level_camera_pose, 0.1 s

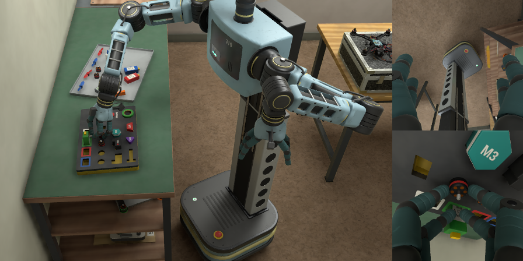R -346 1145 1155, -28 94 -20, 61 2 -79, 22, tips 19 -17 131, 19 20 131, -19 10 129, -19 -10 129. L 223 873 813, 0 100 0, -99 0 15, 112, tips 19 66 131, 19 -66 131, -19 -66 131, -19 66 131. Base. Camera 2046, 2 70 72, 100 -3 0
R414786539472594480561502421022t500500500i500500500m500500500r500500500 L556718453500600500401500515112t500500500i500500500m500500500r500500500 B500500500

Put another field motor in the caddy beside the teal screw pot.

R414785539472594480561502421030t500494500i500504500m500507501r500493500
